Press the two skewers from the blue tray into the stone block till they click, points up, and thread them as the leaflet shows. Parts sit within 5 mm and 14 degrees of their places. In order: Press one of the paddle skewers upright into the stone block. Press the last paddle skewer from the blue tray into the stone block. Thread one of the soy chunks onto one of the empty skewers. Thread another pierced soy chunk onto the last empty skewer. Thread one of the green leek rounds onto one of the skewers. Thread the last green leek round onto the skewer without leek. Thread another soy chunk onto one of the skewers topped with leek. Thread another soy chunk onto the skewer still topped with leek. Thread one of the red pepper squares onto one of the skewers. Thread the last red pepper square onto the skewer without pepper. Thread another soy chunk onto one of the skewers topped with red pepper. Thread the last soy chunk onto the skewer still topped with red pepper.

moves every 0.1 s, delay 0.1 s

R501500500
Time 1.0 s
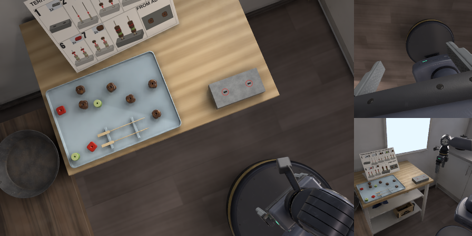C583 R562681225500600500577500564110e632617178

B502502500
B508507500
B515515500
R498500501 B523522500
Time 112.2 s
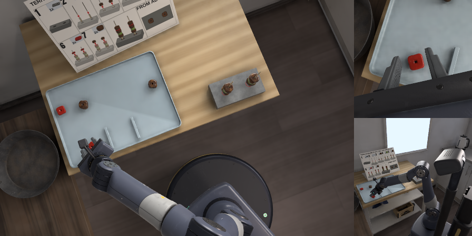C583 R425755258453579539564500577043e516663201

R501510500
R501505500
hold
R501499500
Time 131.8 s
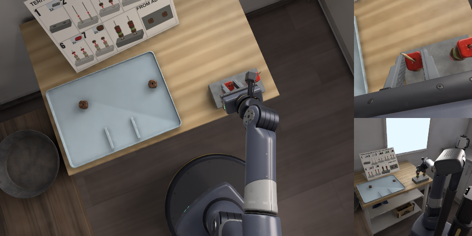C583 R544732304480579559595500532029e545657191

R500500500500500500500
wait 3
R500500500500500500514
R500500500500500500509
hold
hold
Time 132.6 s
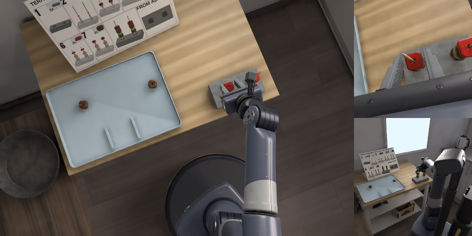C583 R544732304480579559595500532038e545657191

hold
R501497497
R502493493
R503483487
R503474480500500500506
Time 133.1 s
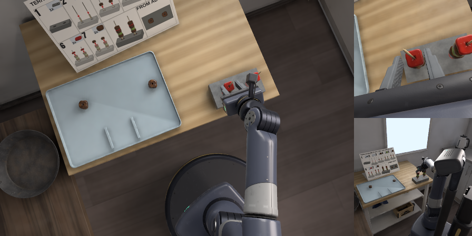C583 R544730302480579559595500532038e545657189

R489478478499502500500
R471490480499505500500
R459503488500507500500
R455512494500509500500
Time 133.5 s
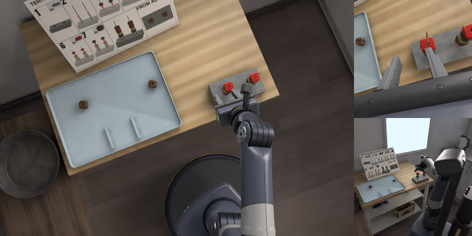C583 R536723293483579559596500527044e544658177

R455519500500509500500
R455521503500509501500
R456521506500509501500
R455520509500509501500
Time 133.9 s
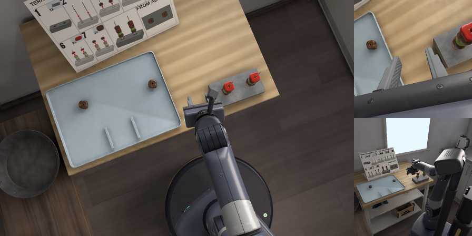C583 R517731294492579561599500513044e546657181

R456520512500509501500
R457519515500509501500
R458518520500509501500
R460516524500509500500
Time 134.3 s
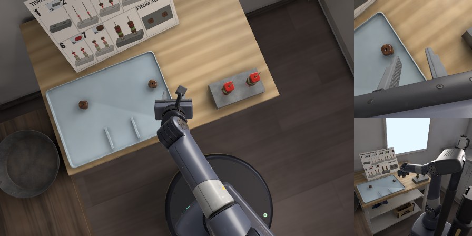C583 R497739300500579561600500500044e539658196

R465514525500506500500
R470511524
R479508519
R487505512501500501500
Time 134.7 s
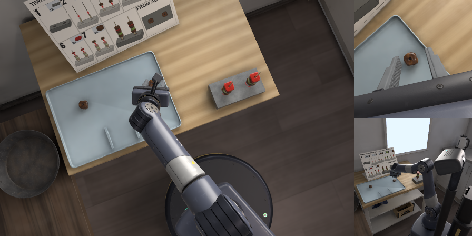C583 R483746311505579561600499492044e526663212

R494501506
hold
hold
hold
hold
